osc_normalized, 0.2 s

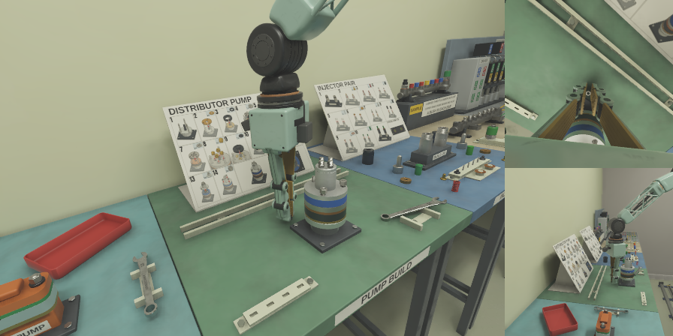R 719 -443 34, 0 0 -100, -39 -92 0, 11. Base. Camera 695 54 344, 17 -91 -37, -99 -15 -9

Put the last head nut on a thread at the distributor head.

[-0.012, 0.001, 0.220, 0.000, 0.000, 0.000, 0.92, 0.000, 0.000, 0.000]
